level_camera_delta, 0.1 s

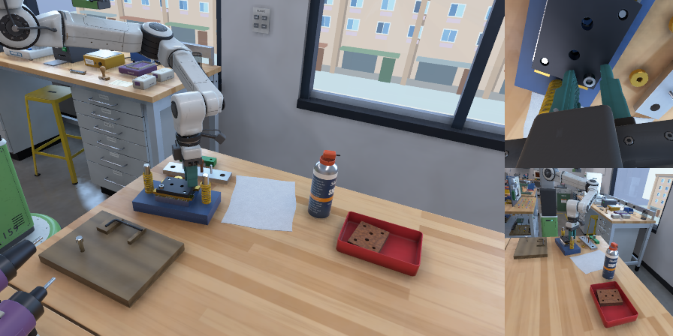R -157 580 889, 0 100 0, -35 0 94, 26. Base. Camera 667, 2 51 86, 100 -4 0

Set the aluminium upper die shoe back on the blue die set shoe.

R500490500500487500500 B500500500
